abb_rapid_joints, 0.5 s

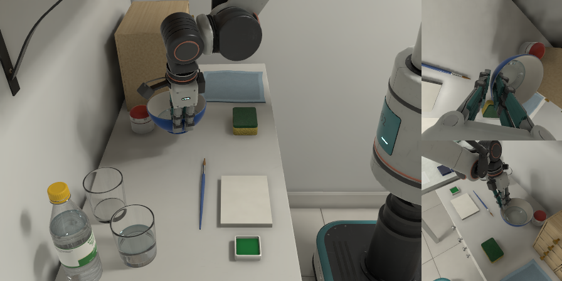R joints -18 46 140 -19 90 3, 674 124 106, 9 -32 -94, 24 -91 33, 14. Torso joints 145. Camera 567 948 647, 4 -81 -59, -100 -3 -3
MoveAbsJ [-18.2,46.4,139.8,-19.4,90.5,3.0], vmax, fine, tool0;
g_MoveTo 14.5;
Set_torso [144.8];

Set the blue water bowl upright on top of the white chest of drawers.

MoveAbsJ [-15.3,43.4,146.3,-20.1,89.9,0.3], vmax, fine, tool0;
g_MoveTo 0.0;
